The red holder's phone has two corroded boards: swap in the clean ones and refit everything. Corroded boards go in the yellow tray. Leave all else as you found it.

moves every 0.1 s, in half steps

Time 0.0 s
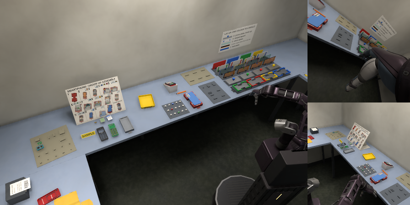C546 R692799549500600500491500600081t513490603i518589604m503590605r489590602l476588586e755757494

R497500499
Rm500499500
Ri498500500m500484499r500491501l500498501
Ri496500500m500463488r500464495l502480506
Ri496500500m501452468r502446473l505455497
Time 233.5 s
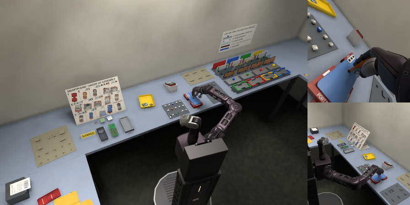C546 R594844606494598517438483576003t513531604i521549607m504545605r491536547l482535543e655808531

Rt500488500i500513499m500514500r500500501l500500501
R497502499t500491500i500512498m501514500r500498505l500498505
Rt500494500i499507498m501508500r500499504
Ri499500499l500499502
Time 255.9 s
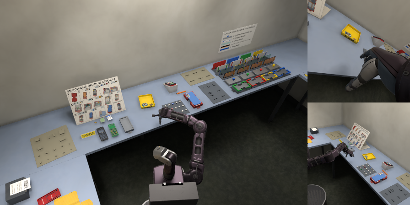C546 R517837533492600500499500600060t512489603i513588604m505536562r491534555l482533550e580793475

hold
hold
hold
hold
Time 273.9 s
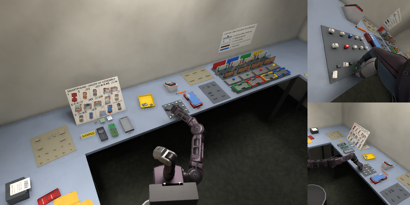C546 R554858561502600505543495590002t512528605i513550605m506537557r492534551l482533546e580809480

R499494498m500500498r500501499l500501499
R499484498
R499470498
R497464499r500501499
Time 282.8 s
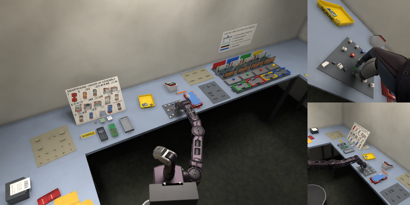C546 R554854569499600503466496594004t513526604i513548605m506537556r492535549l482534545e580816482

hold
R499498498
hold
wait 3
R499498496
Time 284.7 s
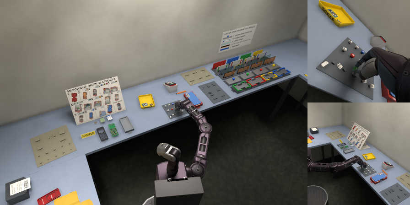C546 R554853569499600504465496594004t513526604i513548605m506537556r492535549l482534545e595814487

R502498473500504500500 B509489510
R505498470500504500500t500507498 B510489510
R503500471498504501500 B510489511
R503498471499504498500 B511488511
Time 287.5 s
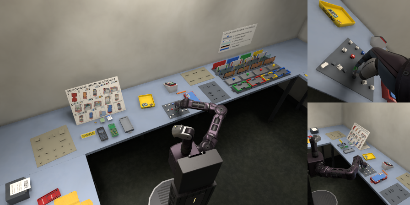C546 R553853570499600503464497593003t512527604i513549606m506537556r492535549l482534545e627808524

R503498490500502500500 B503497503
R501498491
B501499501
hold
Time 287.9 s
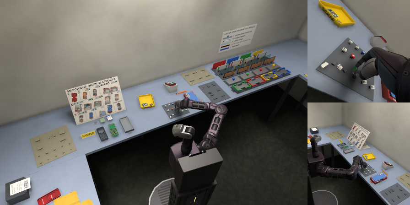C546 R554853570499600503465497594003t512527604i513549606m506537556r492535549l482534545e627808525

hold
hold
hold
R499498498500496500500
R499498498500492500500
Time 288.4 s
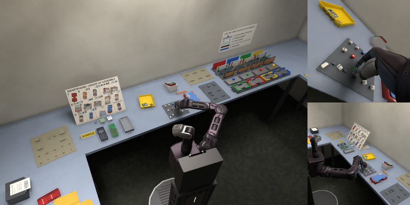C546 R553853570499600503464497593003t512527604i513549606m506537556r492535549l482534545e627808525

R499498498500490500500
R499500498500490500500
R499500498500486500500
R501500497500482500500
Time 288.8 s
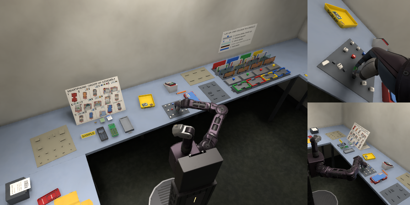C546 R554854570499600503457497590003t512527604i513549606m506537556r492535549l482534545e628808524

R501498497500474500500
R501498497500470500500
R502498499500466500500
R502498499500464500500
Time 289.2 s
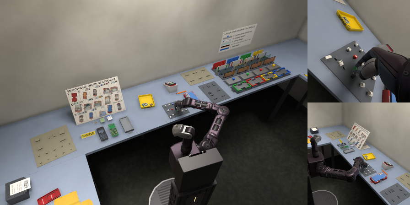C546 R554853570498600503440497580003t512527604i513549606m506537556r492535549l482534545e631810523

R502498499500462500500
R501498497500460500500t502506499
R503498497501458502500
R503500497500458500500
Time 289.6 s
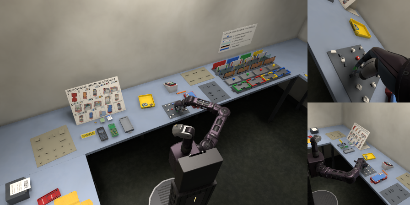C546 R555853569497600502421497561004t513527605i513548605m506537556r492535549l482534545e633812522

R504500499500460500500e499508503
R502500499502460499500
R501498497502458499500
R501498497500458500500
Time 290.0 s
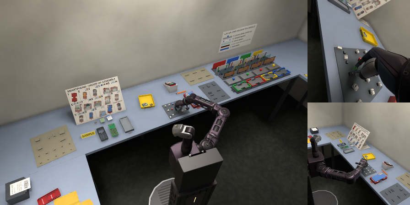C546 R555853569497600502407497537003t513527605i513548605m506537556r492535549l482534545e633814523

R502498499500460500500
R502500499500460500500
R501500497500460500500
R501498497500460500500t500507498
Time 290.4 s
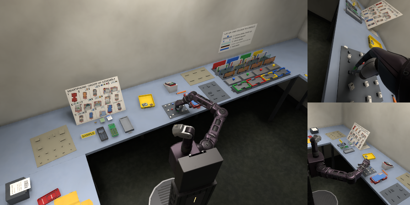C546 R556853569496600500401496510003t513527605i513548605m506537556r492535549l482534545e629817525

R503498497500464500500
R501498497502468499500e482502509
R502500499502472499500
R500498500499476498500
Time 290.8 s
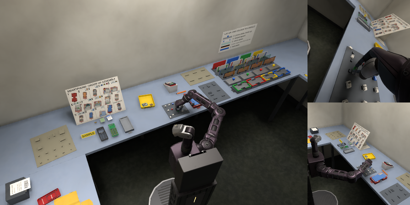C546 R556853569496600500401496487003t513527605i513549606m506537556r492535549l482534545e626818527

R501500497499482498500
R499498498500488500500
R501498497500490500500e493492503
R499498498500492500500e493490503
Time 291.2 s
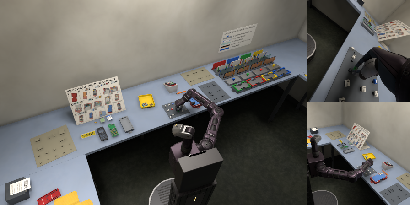C546 R557853569496600499403496476003t513527605i513549606m506537556r492535549l482534545e623818529

hold
R499500498502498499500
hold
hold
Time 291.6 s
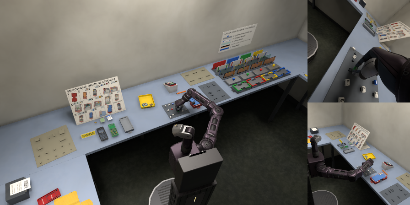C546 R557853569497600499403497474003t513527605i513549606m506537556r492535549l482534545e623817529

hold
R499498496
R499500496503500501500
R500500494506500500500
R503502490508502499500
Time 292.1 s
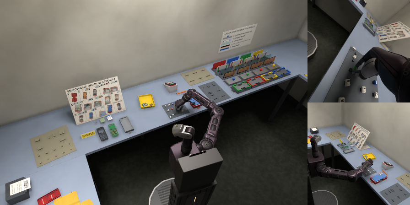C546 R557854569497600502403497474003t513527605i513549606m506537556r492535549l482534545e624817528

R505502490508502499500
R503504490509502501500
R502504493509500501500
Rt499506498
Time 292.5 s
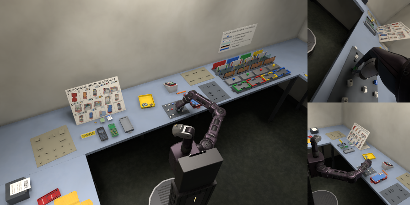C546 R558855568497600508403499475003t513527605i513549606m506537556r492535549l482534545e627817527

R500502496
R499504496502500499500
R499504498
R499504498
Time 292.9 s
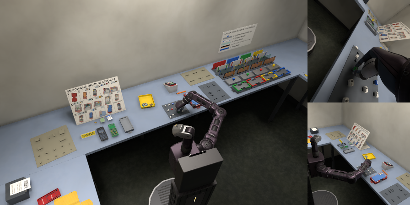C546 R558855568497600509403499475003t511527604i513549606m506537556r492535549l482534545e628818526

hold
hold
Rt502506499
hold
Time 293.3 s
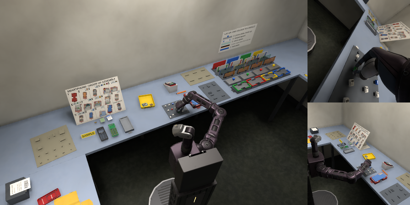C546 R558856568497600509403499475003t512527604i513548606m506537556r492535549l482534545e628818526

hold
Rt500503499i500497499
Rt499500500i500501500
Rt499498500i500502500
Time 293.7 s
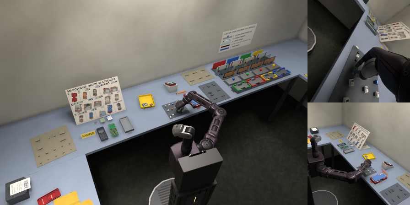C546 R558856568497600508403499475005t512526605i513550606m506537556r492535549l482534545e628818526

Rt500496500i500504500
hold
Rt500498500i499504500m500500501r500500501
Rt500501500m500499503r500499502l500500501
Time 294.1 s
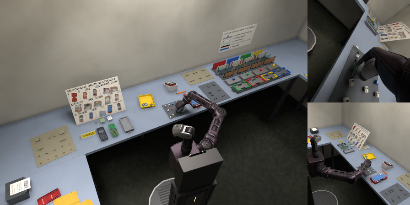C546 R558856568497600508403499475010t512523605i513553606m506537556r492535550l482534545e628818526

Rt501502500r500499504l500500502
Rm500499503r500499504l500500503
R499498498m500499503r500500504
R501498497m499500502r500500502
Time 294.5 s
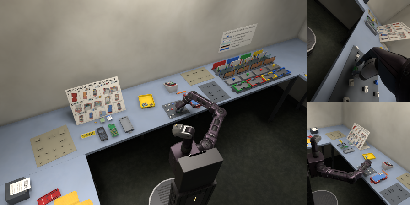C546 R558856568497600508403499475008t513524605i512555606m506535560r492534554l482534548e628818526

Rm499500502l500500501
R499498498r500500501l500499502
R499494498m500501501
R497492499m500501501
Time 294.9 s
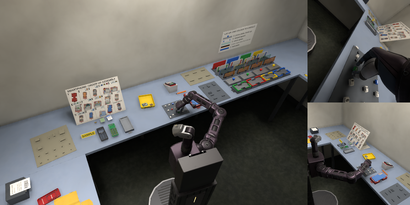C546 R558855568497600508403499475008t513524605i512555606m505536561r492534556l482533550e628818526

R499490498
R499490498
R499490498
R497486499
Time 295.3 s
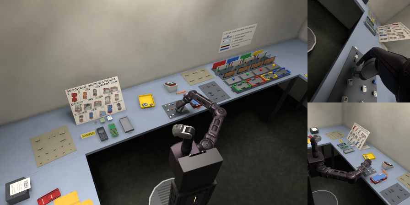C546 R558853568497600508403499475009t513524605i512555606m505536562r492534556l482533550e628817526

R497482499
R499478498
R499474496
R499474496
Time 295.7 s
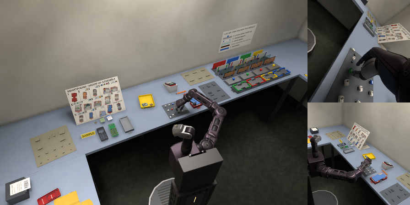C546 R558849568497600508403499475009t513524605i512555606m505536562r492534556l482533550e627816526

R499480498
R499488498
hold
hold
hold
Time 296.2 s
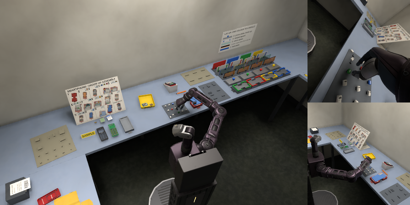C546 R558847568497600508403499475009t513524605i512555606m505536562r492534556l482533550e627815526

R497500497502506499500t500499500i500501500
R493500494504512499500
R491498493505518496500e512486491
R488498492507524495500t500499500
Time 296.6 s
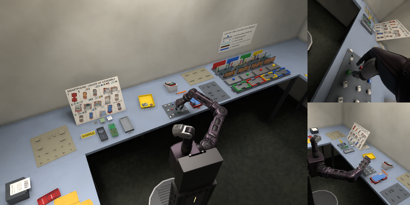C546 R557847567499599511401501484010t512524605i513556606m505537562r492534556l482533550e628814526

R485498489509530494500
R484500487510534494500
R482500488510536494500
R482498488510536494500
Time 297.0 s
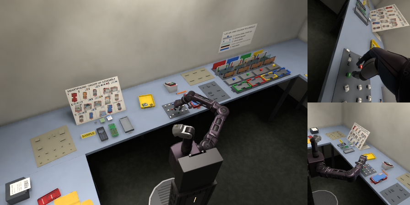C546 R554847565507598517400506507010t512523605i513556606m505537562r492534556l482533550e630810524

R481500486510536492500
R481498486510536492500
R482498488510536494500e487470499
R482500488510538494500
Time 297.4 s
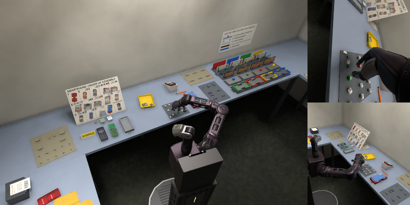C546 R551847563517596521406509532010t512523605i513556606m505537562r492534556l482533550e628806524

R482500488510538494500
R480500488510536494500
R480500488510536494500
R480500488510538492500
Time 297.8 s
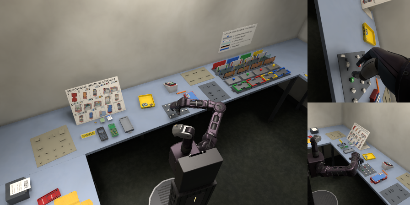C546 R548847561526594522417510555010t512523605i513556606m505537562r492534556l482533550e623801525

R480498488510538494500e453464506
R480498488512536493500e449454501
R482498488512536493500e443448497
R482500488510536494500e436450495
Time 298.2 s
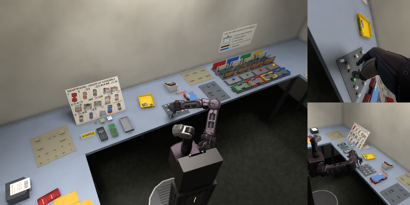C546 R545847559536591521434509575010t512523605i513556606m505537562r492534556l482533550e613793525

R483500490510538494500e431452493
R483500490510538492500e425456491
R481500490510536492500e423458485
R481500490510536494500e422462481
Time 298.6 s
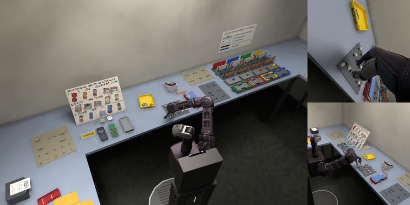C546 R542847557545587517455506589010t512523605i513556606m505537562r492534556l482533550e598784523

R484500491510536494500e423466479
R488500492510534494500e425472480
R491500495510530494500e436478480
R491502495507524495500e445484481
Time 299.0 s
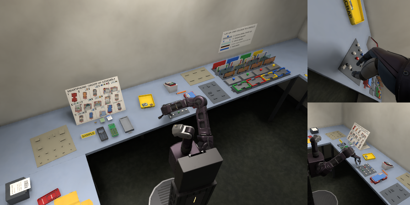C546 R540848556552585512477500597010t512523605i513556606m505537562r492534556l482533550e584778519

R491512495503514497500e456492485
R491520493e467498492
R493524494e477500496
R497522497e481502497
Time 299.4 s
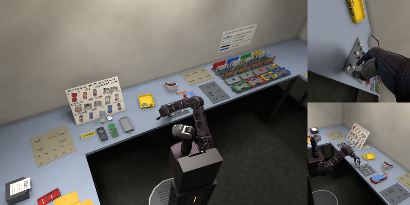C546 R539851555553584510481500598010t512523605i513556606m505537562r492534556l482533550e577777517

R499514498
R499506498
hold
hold
R499502496500498500500
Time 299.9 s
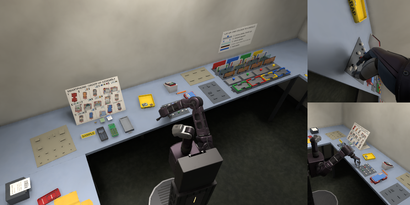C546 R539853555553584510481500598010t512523605i513556606m505537562r492534556l482533550e576777517

R496506495500494500500
R495510493500490500500
R495512493500488500500
R498512494
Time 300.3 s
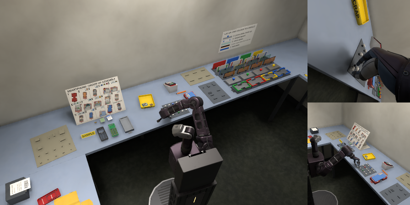C546 R538855555552584514474500597010t512523605i513556606m505537562r492534556l482533550e576777517

R499508496502496499500
R499508496
R499508496
R499508498
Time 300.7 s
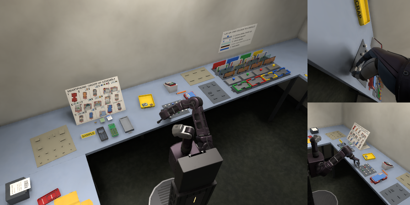C546 R538857554553584515473500596010t512523605i513556606m505537562r492534556l482533550e576778518

R500506500
R499506498
R499506498
hold
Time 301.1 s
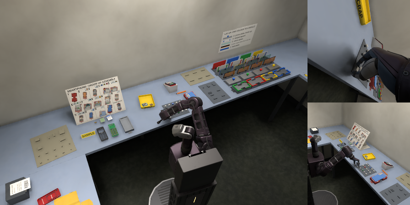C546 R538858554553584515473500596010t512523605i513556606m505537562r492534556l482533550e575779518

hold
hold
R499500498505500502500
R501500497510502503500
R501500497510502503500
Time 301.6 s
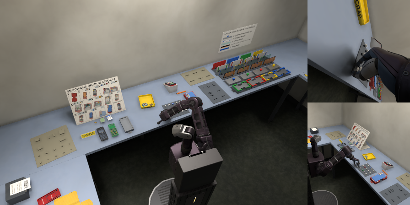C546 R538858554552584518474496596010t512523605i513556606m505537562r492534556l482533550e575779518

hold
hold
hold
Rt500506500i500494500
hold
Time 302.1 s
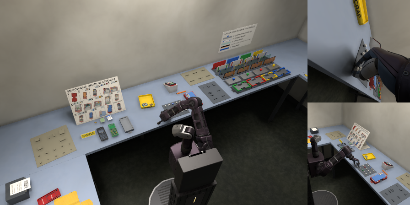C546 R538858554551584519474494596007t512525605i513554606m505537562r492534556l482533550e575779518

Ri501493500
Rt500505500i501493500
Rt500505500i501492500
Rt501504499i501494498
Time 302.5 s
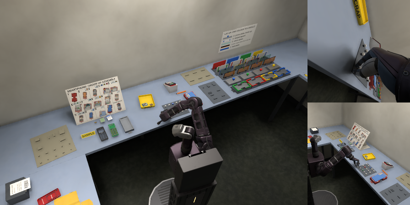C546 R538858554551584519474494596000t512530605i513548607m505537562r492534556l482533550e575779518

Rt501507498i502491497m500500498r500500498l501500498
R500500500i501495498m500500497
Ri500499499r500500497
Ri500501499m500500497l500500498
